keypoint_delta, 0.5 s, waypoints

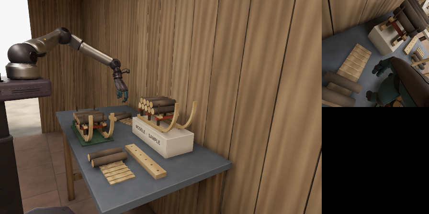R -264 289 1335, -23 96 18, 72 29 -63, 46, tips 15 17 124, 23 77 126, 6 77 125, -10 40 66, -22 39 59. Base. Camera 465, 1 24 97, 100 -4 0

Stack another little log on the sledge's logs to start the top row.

R494576591531519470534496481t500500500i500500500m500500500r500500500l500500500
